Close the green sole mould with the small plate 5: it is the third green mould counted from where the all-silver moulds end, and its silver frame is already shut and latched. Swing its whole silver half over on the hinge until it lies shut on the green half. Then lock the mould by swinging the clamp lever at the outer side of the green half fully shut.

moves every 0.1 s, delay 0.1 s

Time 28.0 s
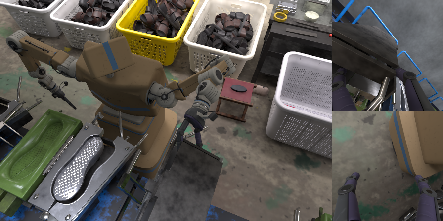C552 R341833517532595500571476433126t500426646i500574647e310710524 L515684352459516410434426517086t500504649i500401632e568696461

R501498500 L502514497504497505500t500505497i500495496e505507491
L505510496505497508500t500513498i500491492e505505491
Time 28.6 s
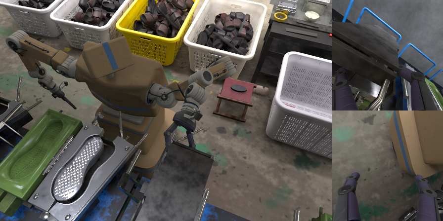C552 R341833517532595500571476433126t500426646i500574647e311710524 L510692354463521409421441518101t500519645i500402633e568696459

L513498495503497517500t500485495
L513497495502497518500
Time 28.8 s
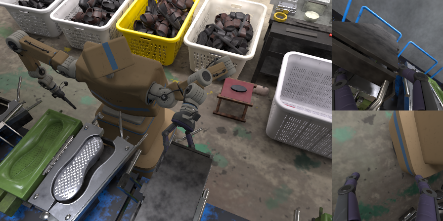C552 R341833517532595500571476433126t500426646i500574647e311710524 L509693354463522410420443519100t500518645i500401632e568696459

L515496495502496519500
L515497495503496517500
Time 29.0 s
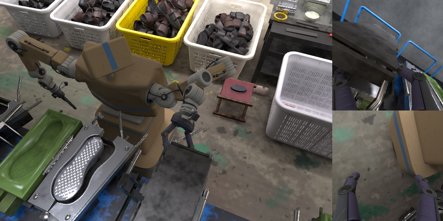C552 R341833517532595500571476433126t500426646i500574647e311710524 L508692354462521410420443521100t500516645i500400631e568697459

L515498495503496515500
L514500496500497509500
